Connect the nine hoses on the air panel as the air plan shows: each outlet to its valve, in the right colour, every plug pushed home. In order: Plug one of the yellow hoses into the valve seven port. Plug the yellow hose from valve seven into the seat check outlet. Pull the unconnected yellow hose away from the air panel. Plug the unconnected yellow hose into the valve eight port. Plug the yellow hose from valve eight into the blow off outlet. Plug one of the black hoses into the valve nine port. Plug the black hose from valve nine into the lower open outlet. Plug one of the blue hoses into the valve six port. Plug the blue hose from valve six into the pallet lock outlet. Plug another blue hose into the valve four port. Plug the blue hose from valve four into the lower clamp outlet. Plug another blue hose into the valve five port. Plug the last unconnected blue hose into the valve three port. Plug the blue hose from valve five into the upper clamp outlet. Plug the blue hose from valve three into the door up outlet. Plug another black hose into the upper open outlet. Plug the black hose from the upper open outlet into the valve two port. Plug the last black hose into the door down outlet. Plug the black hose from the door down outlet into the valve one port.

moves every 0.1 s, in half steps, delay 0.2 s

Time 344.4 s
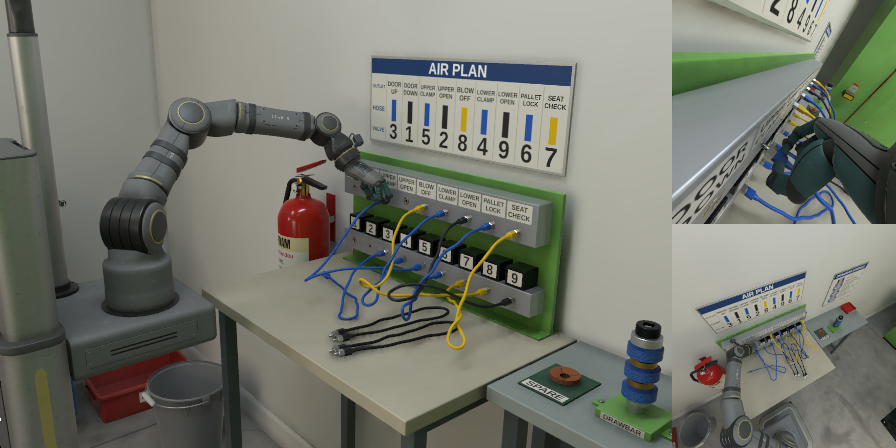C517 R523598618528593523563500423003t516528590i517547592m506538552e419549597

R503492503501500497500t503517491i502483488
R503492503t504520489i504482487
Rt504522487i505481485
Rt504524484i505479482
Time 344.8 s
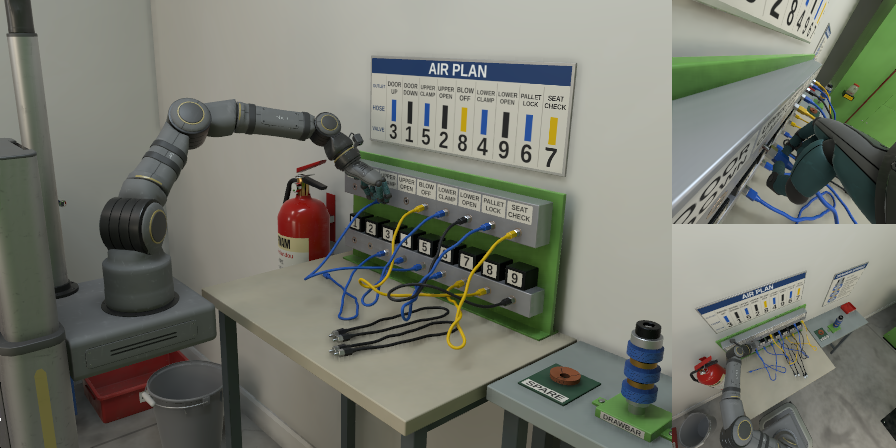C517 R523598619529593524563500423003t516528590i516547591m506538552e419549597

hold
hold
hold
R503498501508504492500
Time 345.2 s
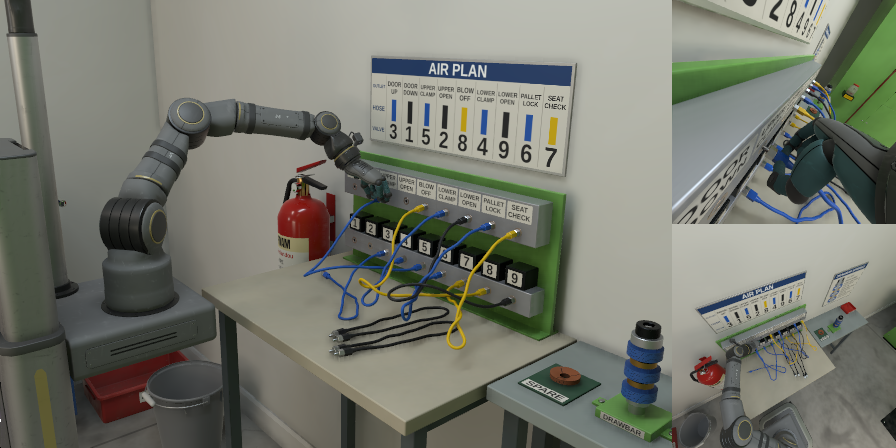C517 R523597619529593524563500423002t515528590i515547591m506538552e419549597

R503496503515506483500
R504494505520510474500
R506492508521514472500
R507492512519516473500
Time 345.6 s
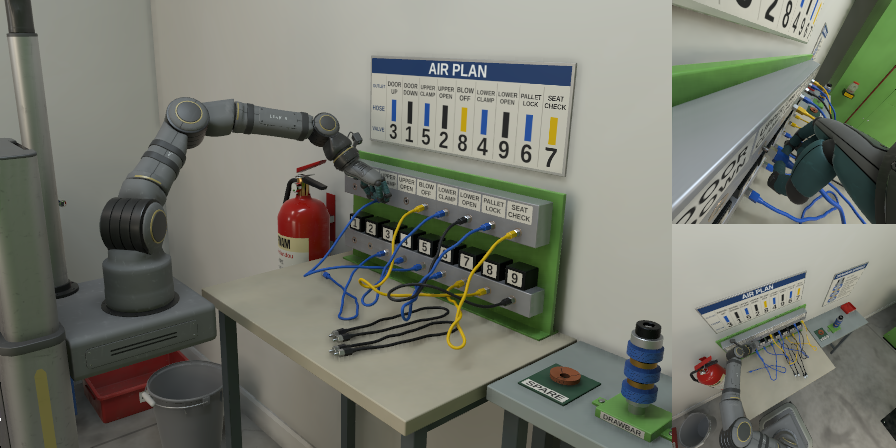C517 R523597619533591526562500421002t515528590i515548591m506538552e417548597

R510492513518514475500
R510492513512508482500
R509494511
hold
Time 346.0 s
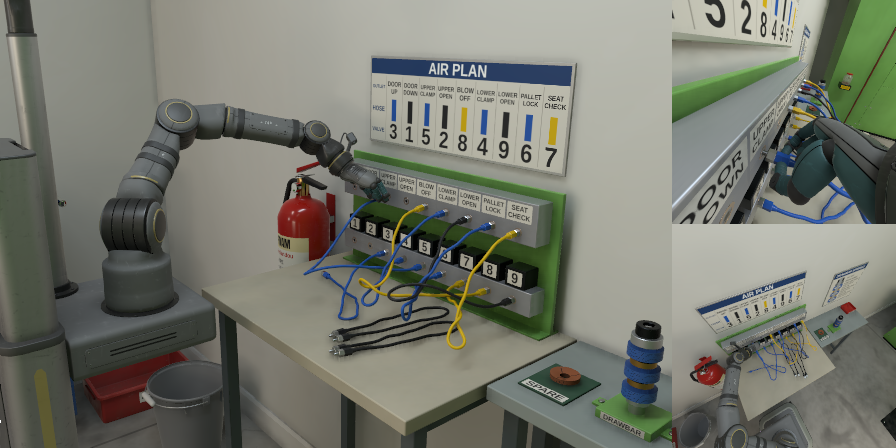C517 R524597620550581532555500416002t513529590i515548592m506538552e412550600

hold
hold
R509494511501504497500t508523484i506478480
R510494513501510497500
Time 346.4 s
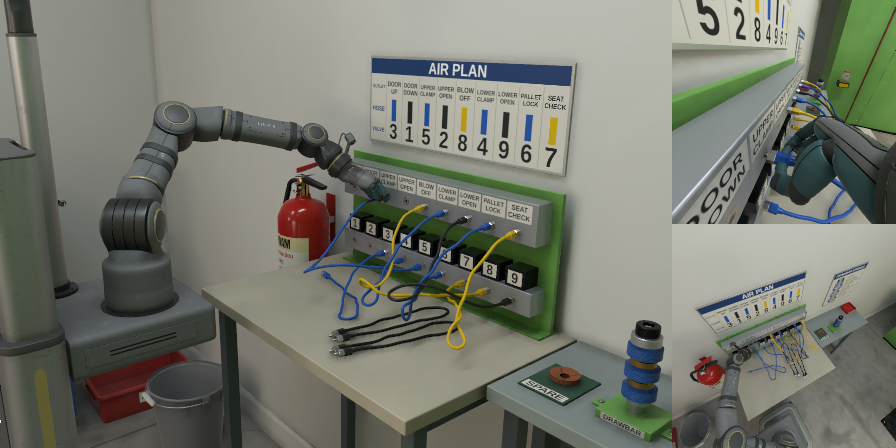C517 R524596620553578533553500415002t513529590i515548592m506538552e411551601

R511494515503512497500t506523484
R513494516503510497500
hold
hold
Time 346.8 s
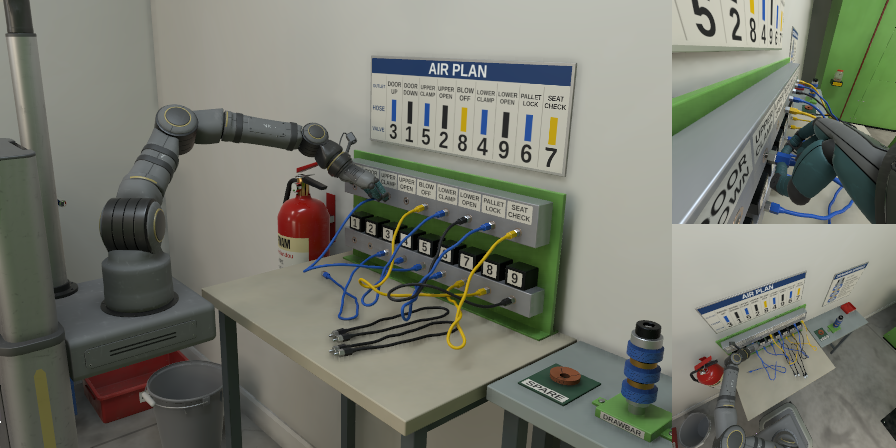C517 R524596621556577530548500412002t512529590i515548592m506538552e411553602

hold
hold
hold
R508496510501502497500
R508496510502506495500
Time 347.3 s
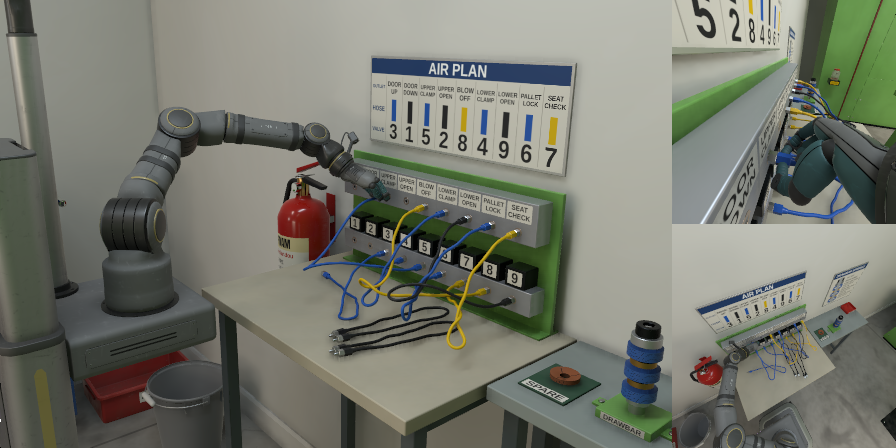C517 R525596621557577530546500411002t511529589i515549592m506538552e412554603

R509496511502506495500
R512496512500506496500
R512496512t507524483i506474479
hold
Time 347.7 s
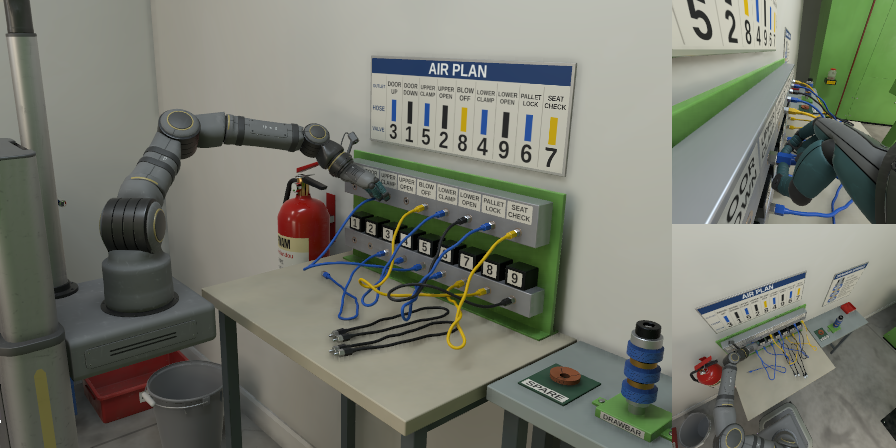C517 R525596622559575528543500410001t511530589i515549592m506538552e412555604

hold
hold
R504500505t509523485i506474479
R502500499500500500500t508517490i504481485m500499503
R501500497t506504499i501495495m500498506
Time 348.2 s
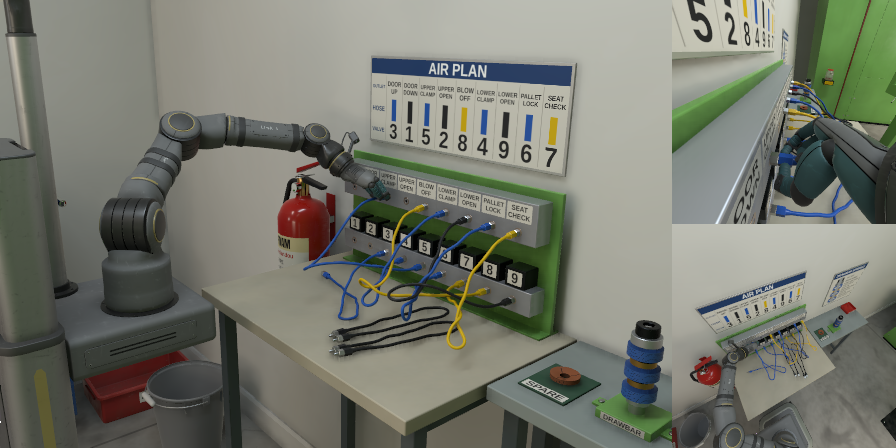C517 R526596622560575527542499409001t509530589i515549593m506538552e412556604

Rt505493502i499507499m500499508
Rt505491502i499509499m500500505
R502498499t504491502i499509500m500500503
R496494495t501495500i499504500m499500504
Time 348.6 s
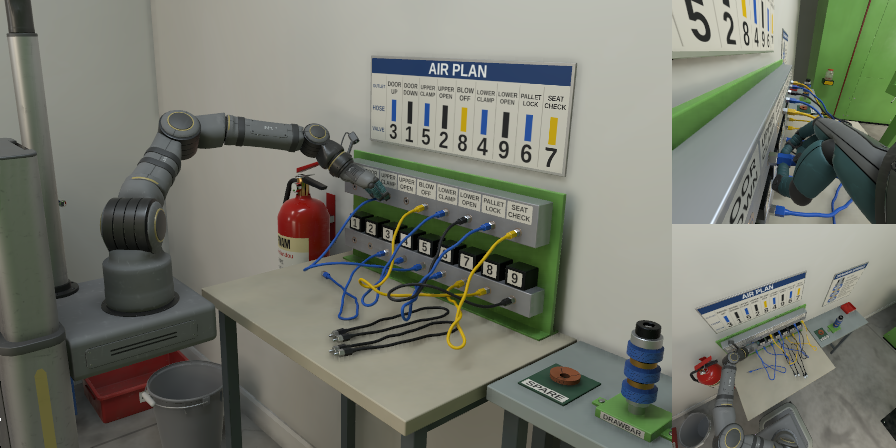C517 R525596622560575527542499409003t511528590i515551592m506537557e412556604

R490484491t500499499m499500504
R479468481i500499500m500500504
R468456475500498500500m500500501
R462460472499488503500
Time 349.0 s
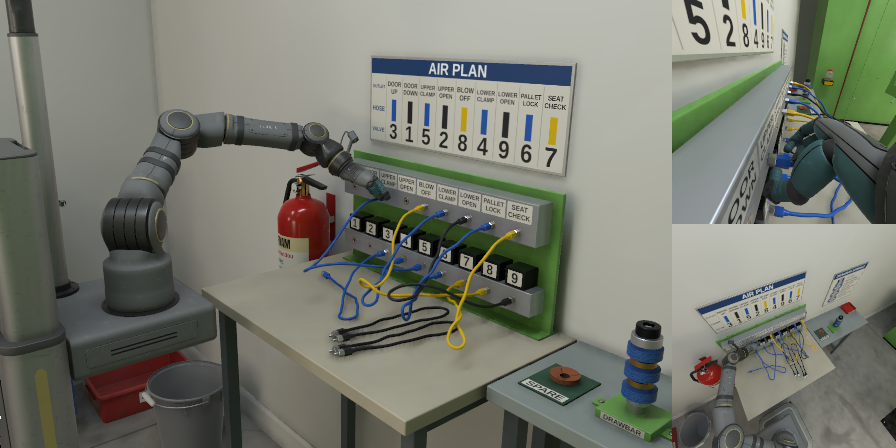C517 R525595621560575527542499409015t515520591i514558592m505537562e411555604

R463474479496474506500m500500499
R463490483492456512500
R459504491489438515500
R457516496485428517500
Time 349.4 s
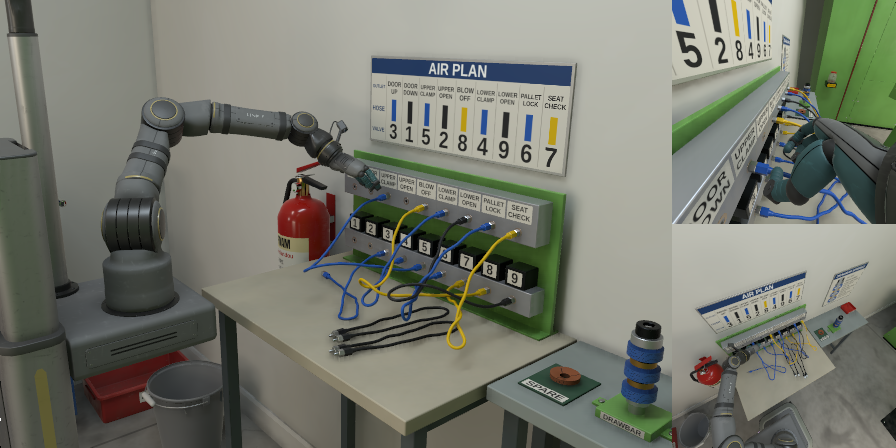C517 R518588617557576531548499412014t514521590i514558592m505537563e404547599

R458526503483424516500
R459534506482426514500
R460542508481426512500
R461548510480428510500
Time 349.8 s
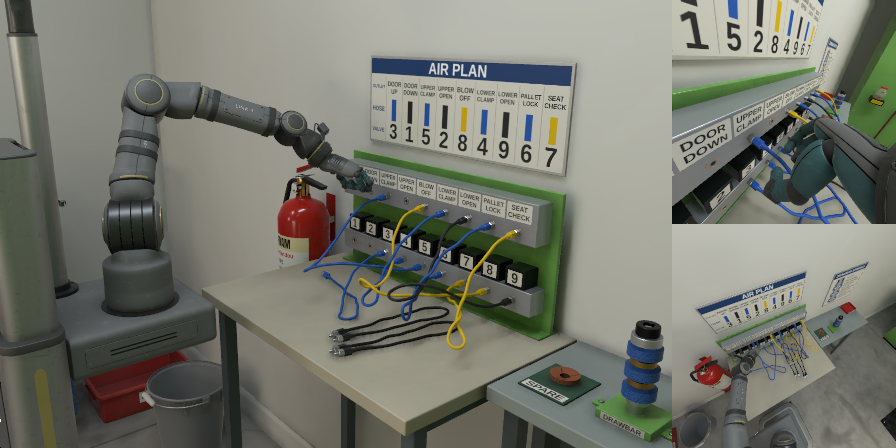C517 R510591617534584543580499439013t514521590i514558592m505536563e401534583

R463554511481428506500
R466564512482430503500
R466574512483434501500
R470588512483440501500
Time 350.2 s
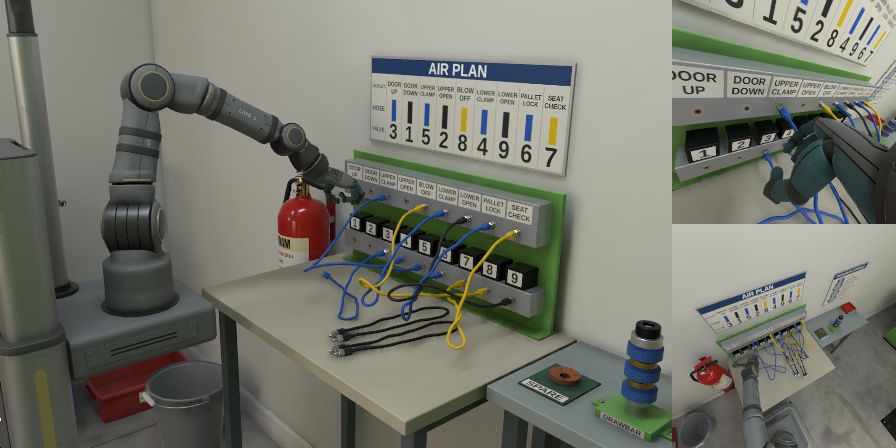C517 R502600619508591541598500481013t514521590i514558592m505536563e408528568

R472600512485446500500
R480610509489460500500
R484610504494474500500
R493594503
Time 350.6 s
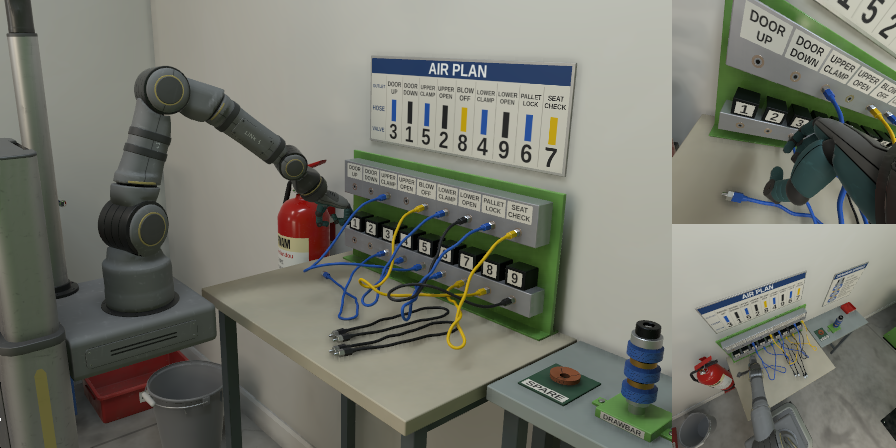C517 R495615621494595531598499520013t514521590i514558592m505536563e416529565

R496572502
R499540503
R498518501
R500504500
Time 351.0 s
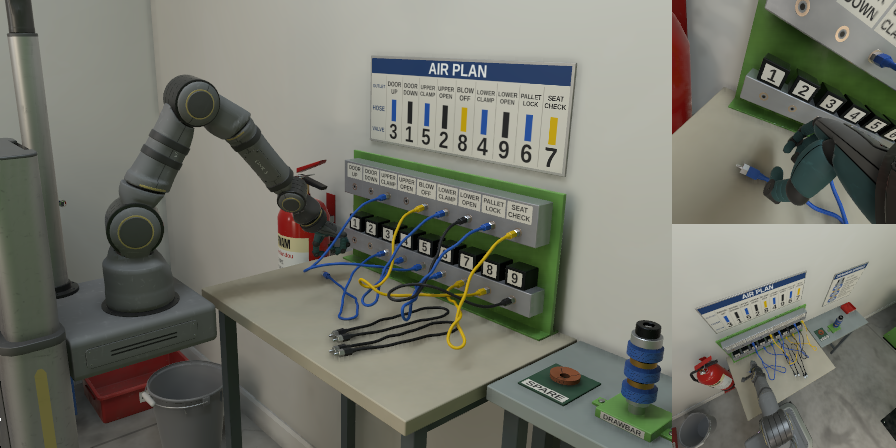C517 R493633621491596527595500531013t514521590i514558592m505536563e430534562

hold
hold
R499528509500494500500
R498556516500490500500
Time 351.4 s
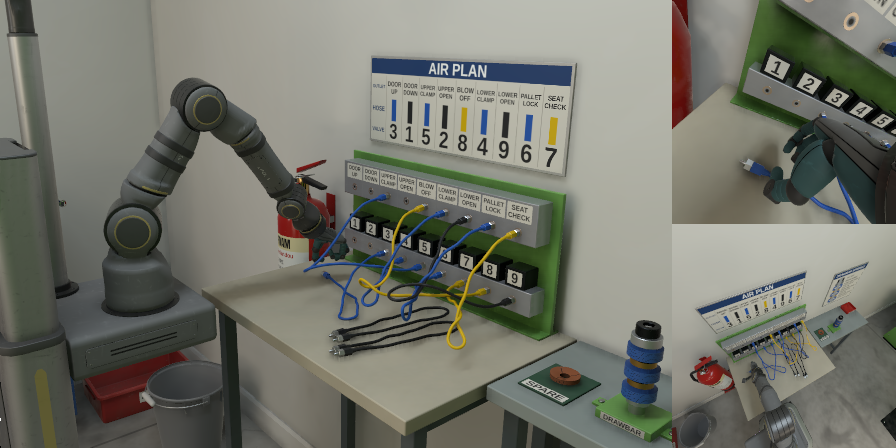C517 R493635621491596528595500531013t514521590i514558592m505536563e433535561

R497564519
R494552518
R495534513
R496524506
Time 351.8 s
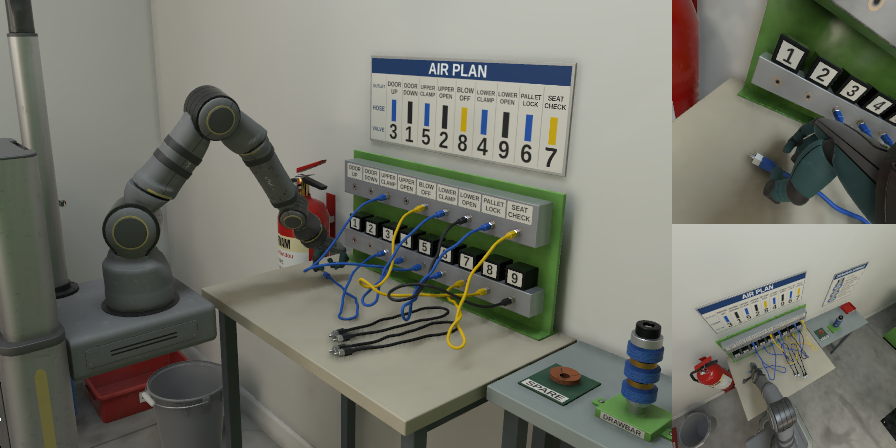C517 R493643624490596527594500535013t514521590i514558592m505536563e440539560

hold
R500504500
hold
hold
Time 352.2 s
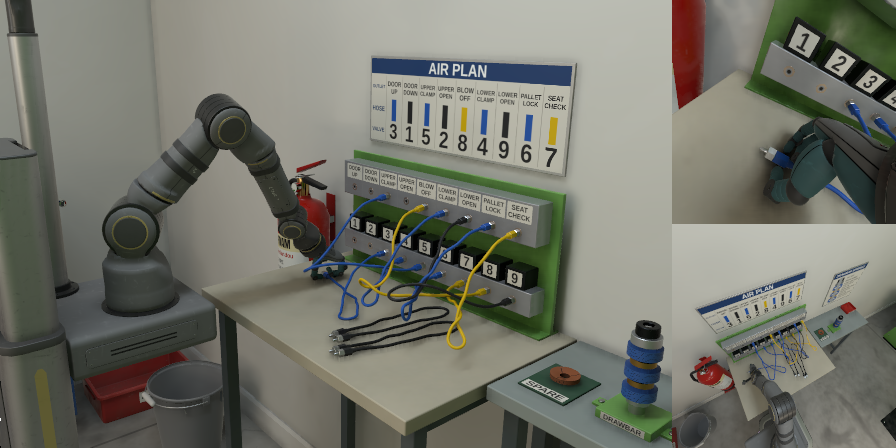C517 R492648625490596527594500535013t514521590i514557591m505536563e444543561

Rt500505500i500495500
hold
hold
Ri501495500
hold
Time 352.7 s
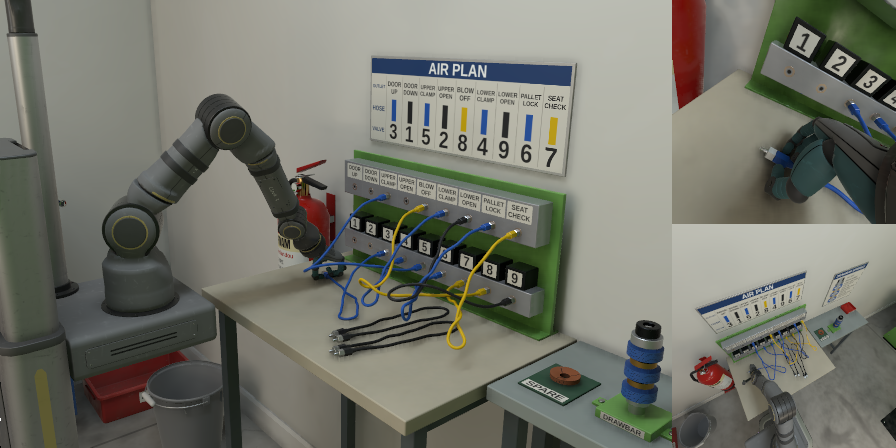C517 R492648625490596527594500535008t515525590i515553591m505536563e444543561

Rt500502500i501495500
Rt500503499i500496498m500500499
Rt501513493i502488492m500500498
Rt503522487i505481485m500500497
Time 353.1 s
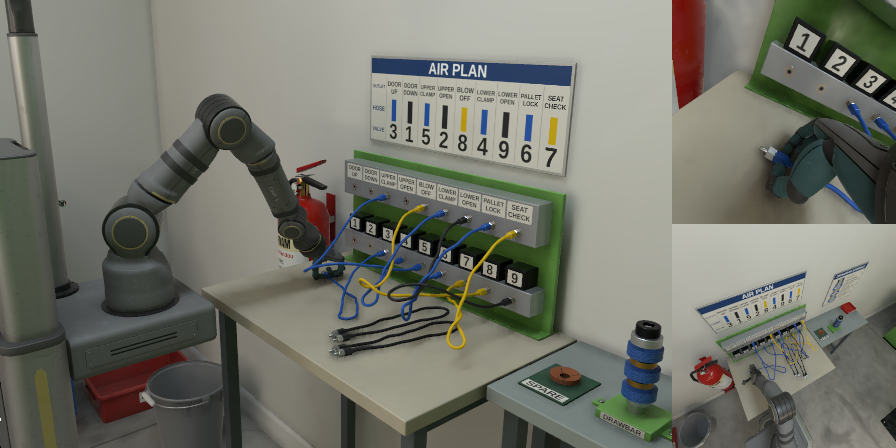C517 R492648625490596527594500535005t515526590i516550592m505536562e444543561

Rt503521487i503482487m500500497
Rt503518491i502484491m500500497
Rt502514494i502488494m500500497
Rt502510496i501491496
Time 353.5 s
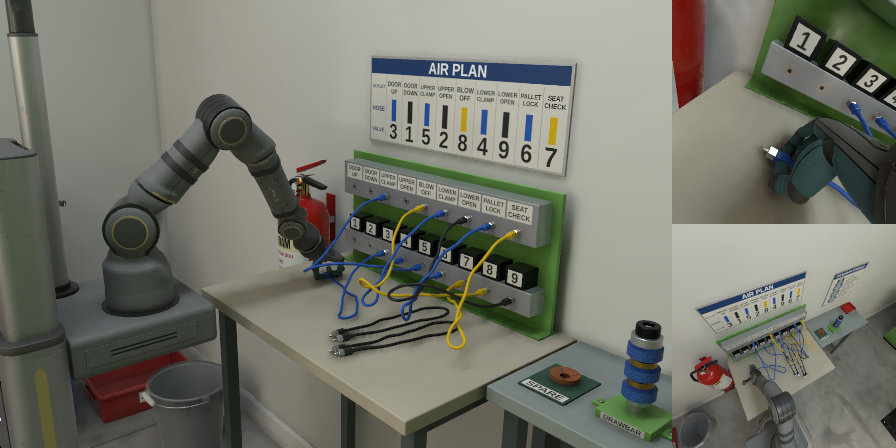C517 R492648625490596527594500535001t514529589i516548589m505536559e444543561

Rm500500497
R500502500t502513493i502488493
Rt502515491i503486491m500500498
R500500500t503519488i504483488m500501498
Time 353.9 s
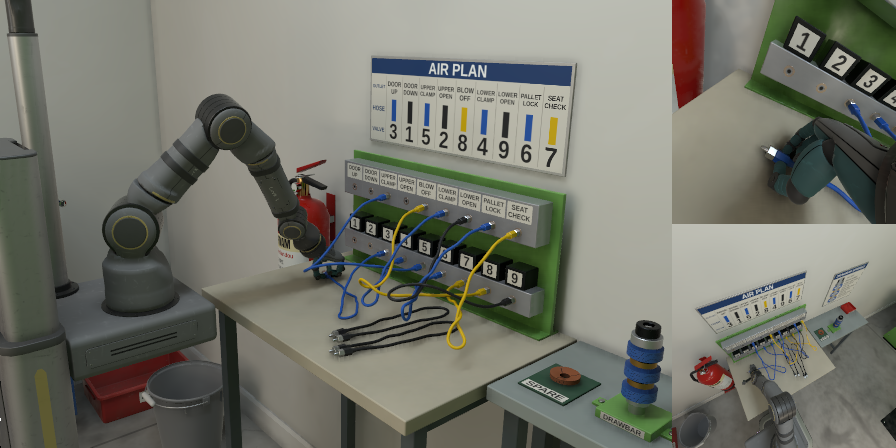C517 R492648625490596527594500535001t515528590i515548590m505537556e444543561

R500494500t503521487i503481487
R502486499t504520487
R502480499t503516491i503485491m500501498
R497474503501500502500t503512493i502488494
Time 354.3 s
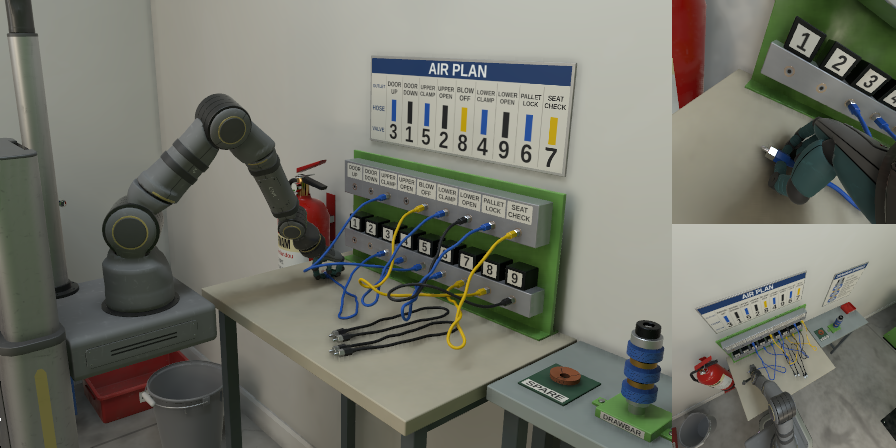C517 R492647625490596527594500535001t514529589i516548590m505537553e444543561

R489468509501502508500t502510495i502491496
R480458519502506514500
R469448528505510522500i501490494
R465436536507518523500
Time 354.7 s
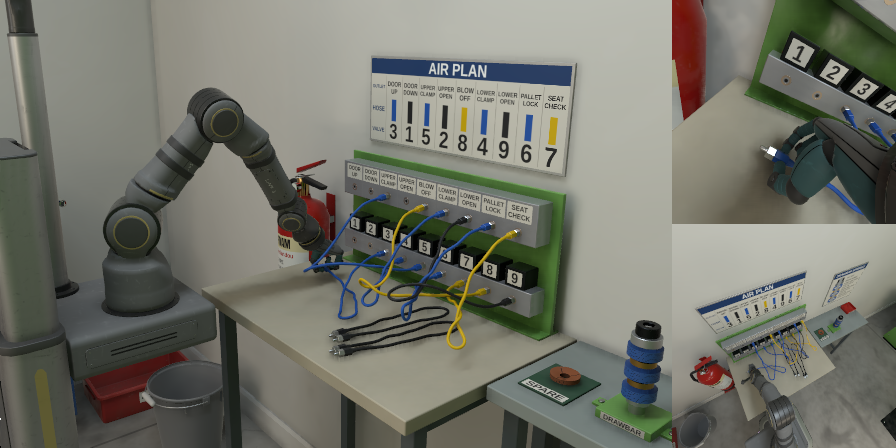C517 R491643626487595528594502534002t515528590i518548591m505538552e440540562

R465428534509526522500i497490494m500500501
R469422530508532518500t504512494i495490494
R475418523508540514500t504515492i496488492
R484418518508544510500t505517490i500485490
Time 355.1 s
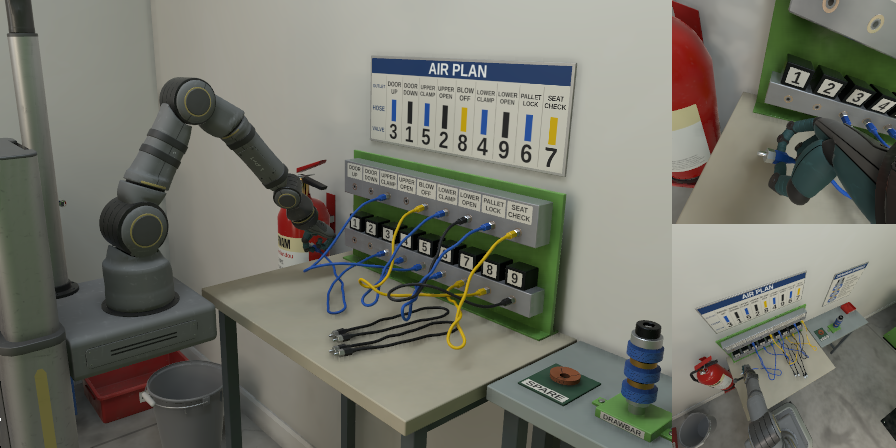C517 R484631633478591534596514523002t514528589i521547591m505538552e425534572

R488418514509548505500t504519488i503483488
R495422509504552500500t504521486i504481487
R503426507500554496500t503523484i505480485
R513434505496556491500
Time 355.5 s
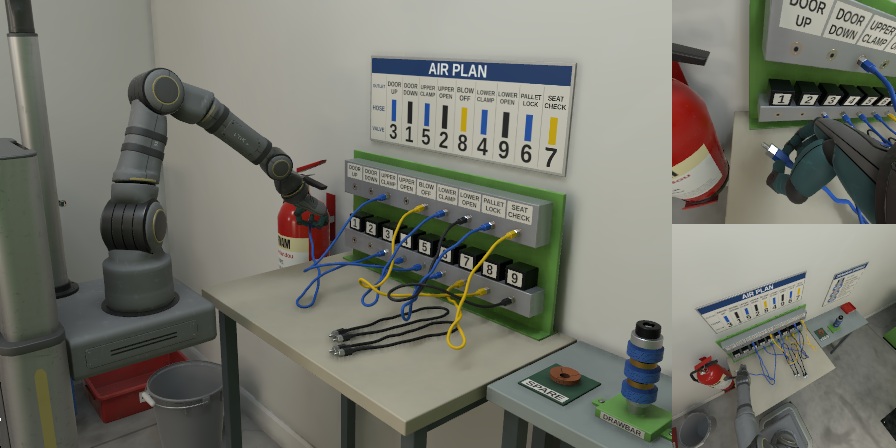C517 R481616636483588545598520497002t516529589i516548590m505538553e409531575

R523442503492558486500e422542572
R531448502488560486500t503522485e433560589
R538454502483560485500e457574594
R545464503480560489500
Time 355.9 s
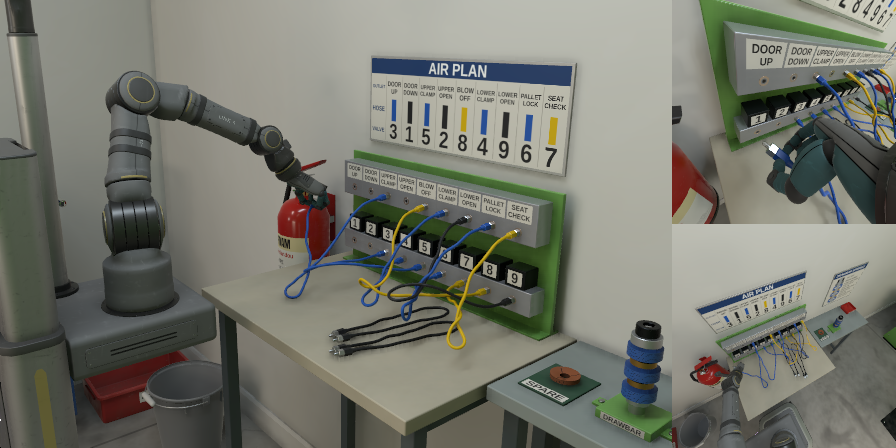C517 R484604637504589546591515463001t517529589i516548591m505538553e396534582

R551476507481558491500
R551486513482552494500
R548496517488542498500
R542502517491530499500
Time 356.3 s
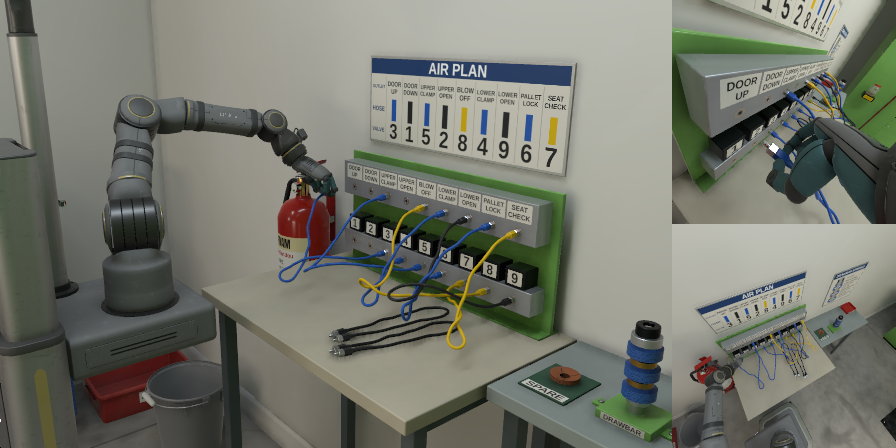C517 R492598637524592530572504431001t517529589i516548591m505538553e392547598

R536506518
R528506514
Rt502521487i505481486
Rt501517490i504484490m500500499
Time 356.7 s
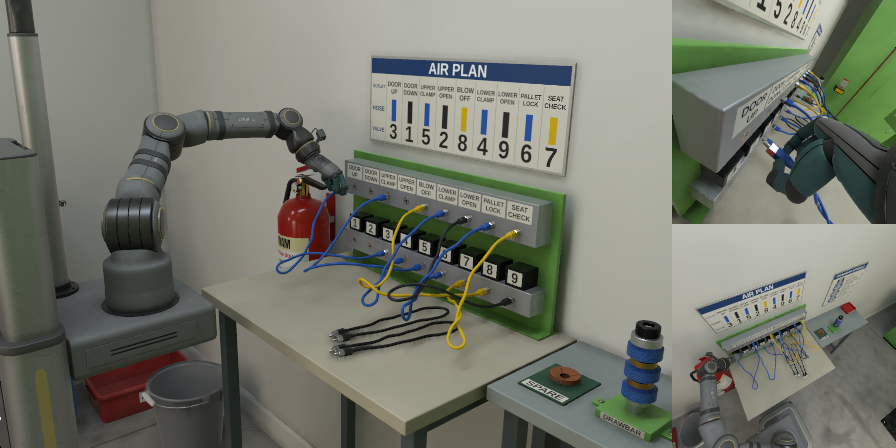C517 R499598640529593520559499419001t517529589i516548591m505538553e402557606

R502498499t500513493i503487493m500500498
Rt500509495i502490495m500500499
hold
Rm500500501
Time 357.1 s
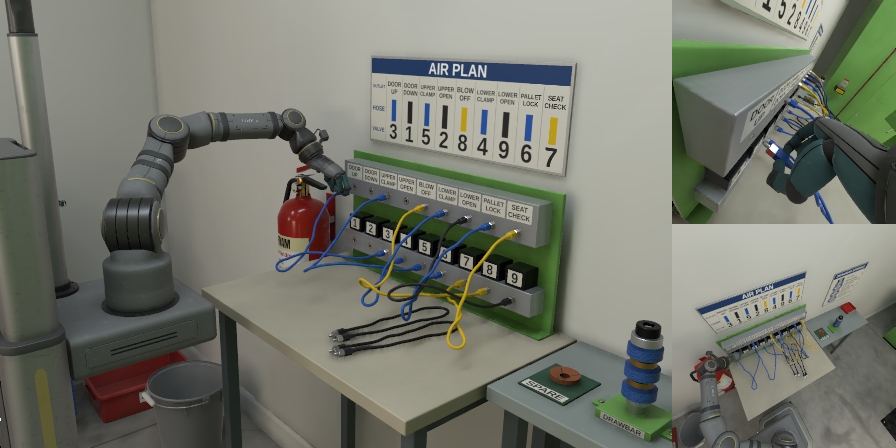C517 R501599641529593521559499419002t516529589i515548591m505538551e405558607

hold
hold
hold
hold
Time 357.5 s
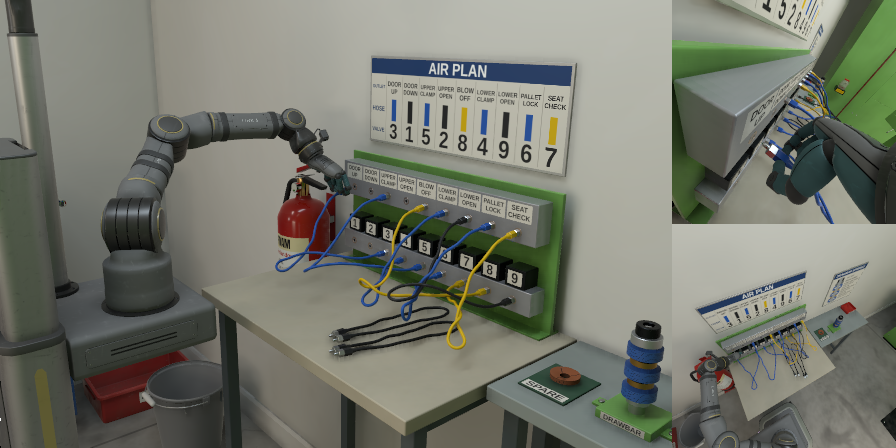C517 R501599641529593521559499419002t516528589i516548591m505538552e405558607

hold
hold
hold
hold
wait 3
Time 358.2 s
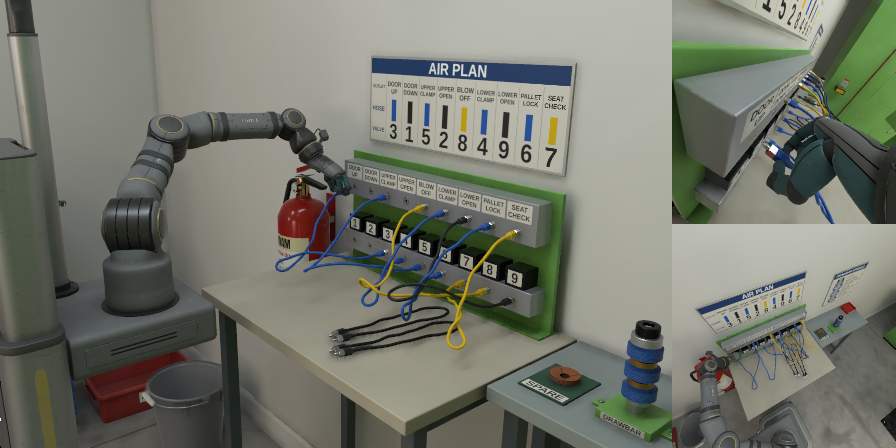C517 R501599641529593521559499419002t516528589i516548591m505538552e405558607

hold
hold
R505498502
R507498506
R509496507
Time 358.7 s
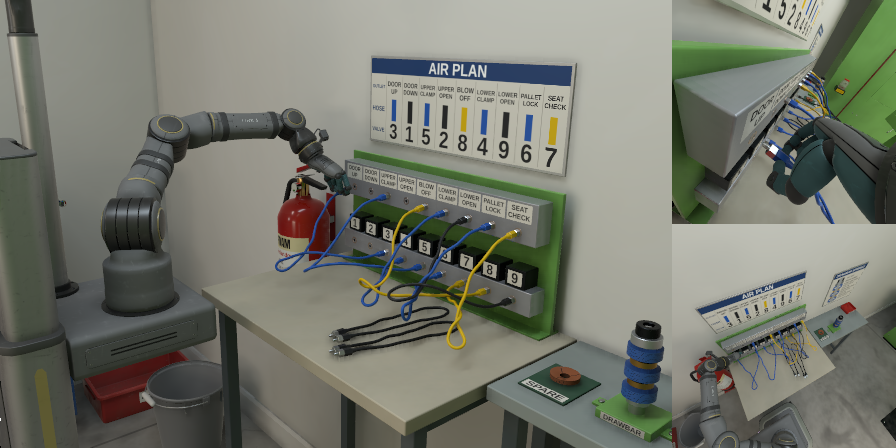C517 R501599641529593521559499419002t516528589i516548591m505538552e405558607

R509496507
R509498507
R509500505
R507500506
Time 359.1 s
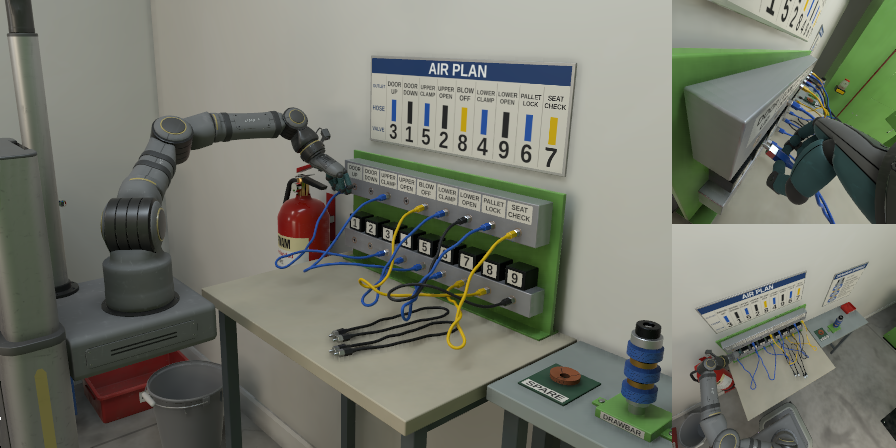C517 R502598643529593521559499419002t516528589i516548591m505538552e407559607

R508498503
R507498501
R505498502502500499500
R503496503505500496500t501511495i502488492
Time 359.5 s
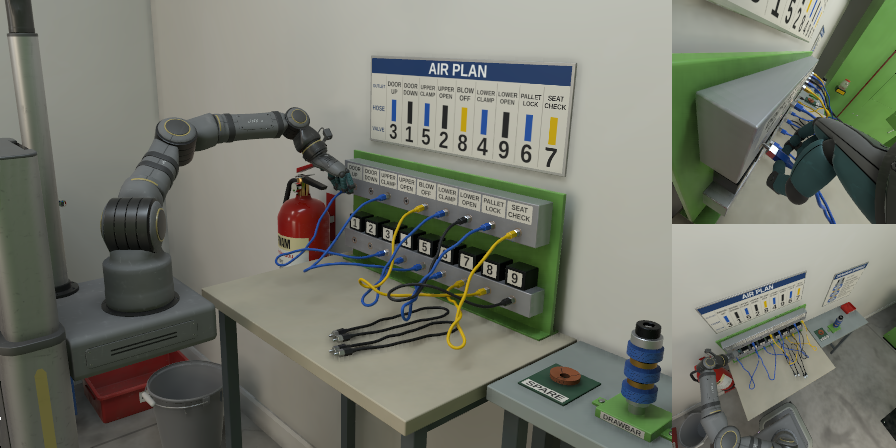C517 R503598644529593521559499419002t516528589i516548591m505538552e409560607

R503494503508500492500t501514493i503486490
R503492503507500491500t502516492i503484488
R503492503506500493500t503518490i504482487
Rt503520488i505481485
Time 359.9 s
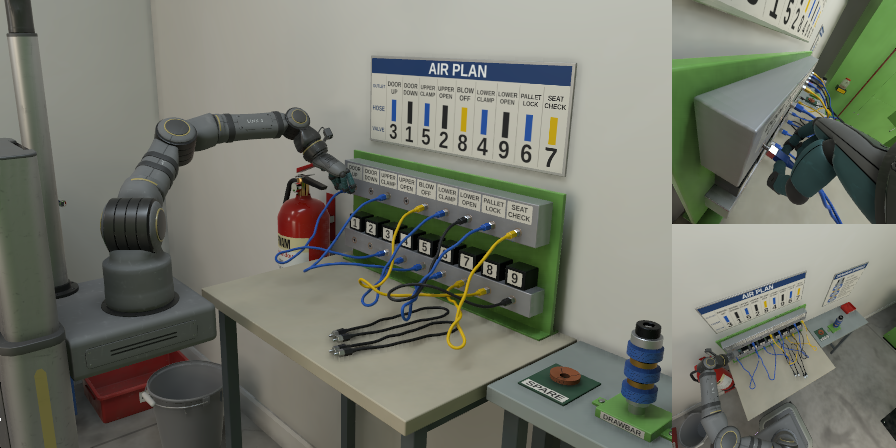C517 R504598644531592523559500419002t515528589i516548591m505538552e408560607

Rt504522486i506479483
hold
Rt504524485i506477482
hold
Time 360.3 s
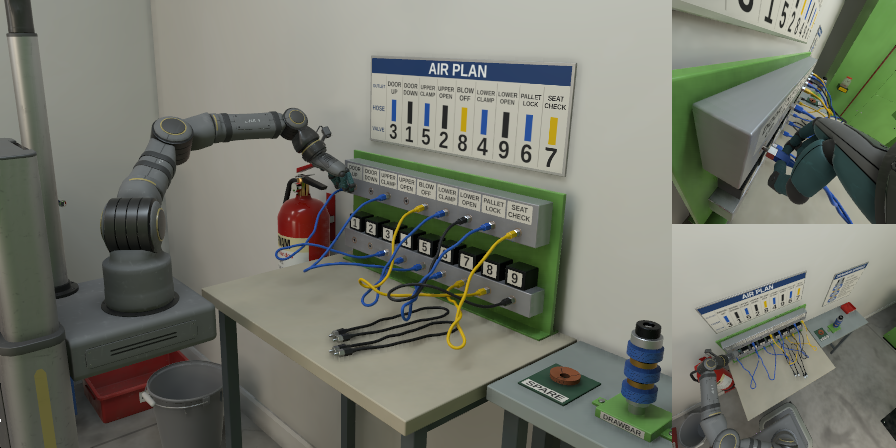C517 R504597644534591525559500419001t515529589i515548591m505538552e407559607

hold
R505496502505502491500
R505494502511504485500
R504494505515508479500
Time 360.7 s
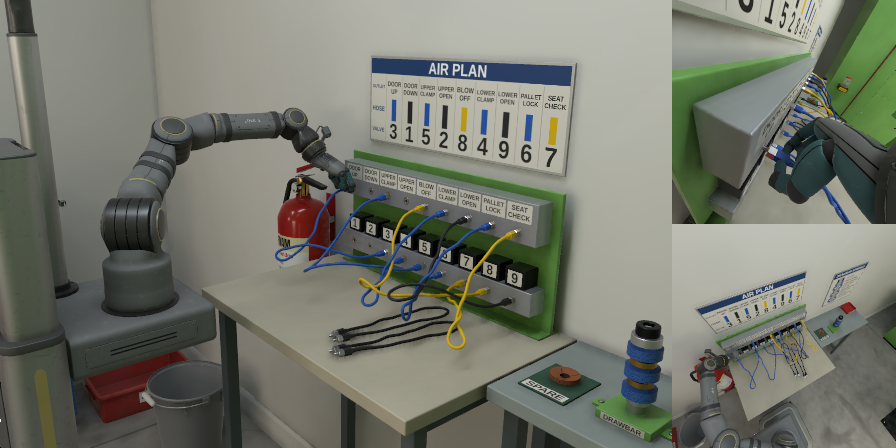C517 R504597644534591525559500419001t515530590i515548592m505538552e407559607

R506494508516510476500
R509492511516512476500i506476480
R510492513513510479500
R510494513509506485500
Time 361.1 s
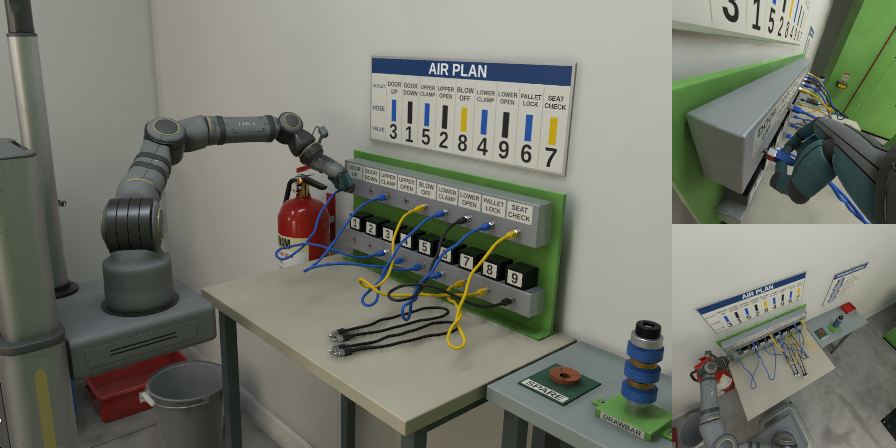C517 R504597644545585529555500416001t513530590i515549592m505538552e402560608

hold
Rt508524483i506475479
hold
hold
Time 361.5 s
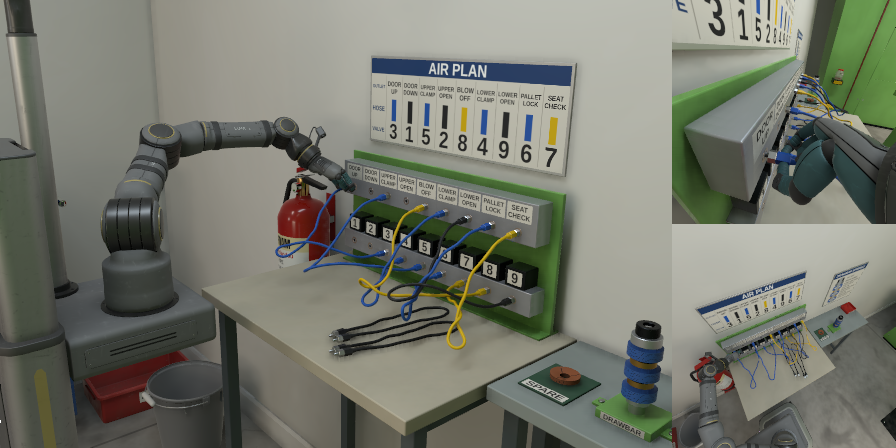C517 R505596645554578531550500414000t510530589i515549592m505538552e400563609

hold
hold
R507494512502506495500
R507496517503514492500
